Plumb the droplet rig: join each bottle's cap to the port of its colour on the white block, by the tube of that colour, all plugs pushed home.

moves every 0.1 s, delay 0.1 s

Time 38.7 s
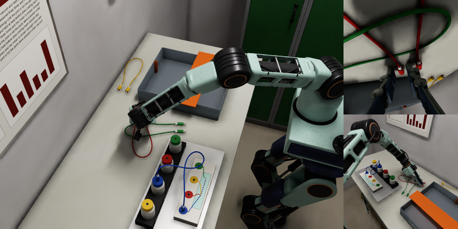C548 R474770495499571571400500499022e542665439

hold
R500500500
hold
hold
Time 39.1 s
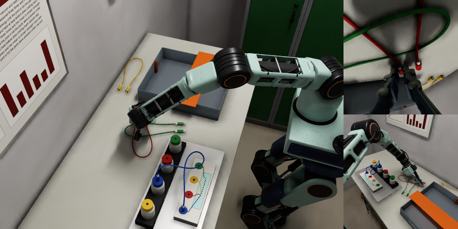C548 R474770495499571571400500499011e542665439

R500491500
R500480502
R501470504497501505500
R502464507494503510500
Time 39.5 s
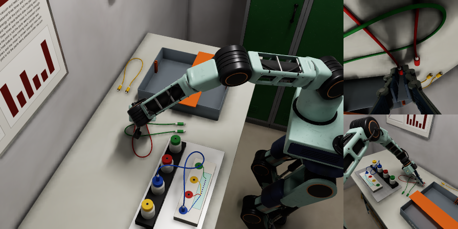C548 R474766495499571571400499499011e543662439

R504461509490506515500
R504460512487508519500
R505459514485509520500
R505459515484509519500
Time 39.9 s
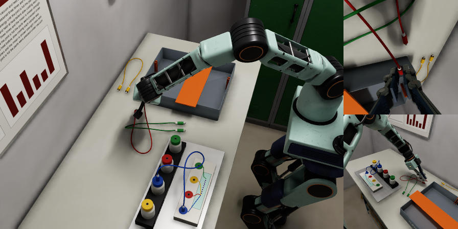C548 R475750499487578561403478508011e552642444

R505459515484509517500
R504458515484509516500
R505455516483510516500
R505455517483509514500
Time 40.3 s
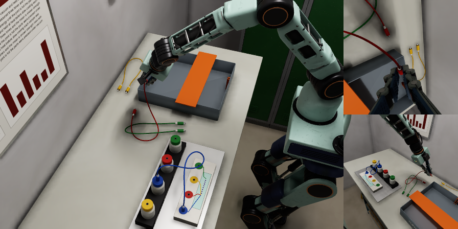C548 R478732506471585545415456529011e568623456

R504458516486507511500
R503461514490505507500
R502467511494503504500
R502475508
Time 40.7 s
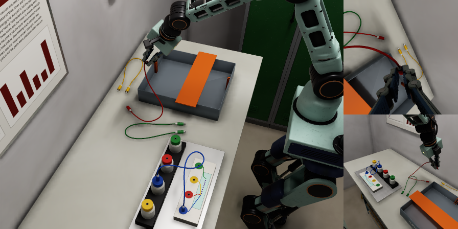C548 R480713512460587530428450548011e582614467

R501488504
R500496501500500500500
hold
hold
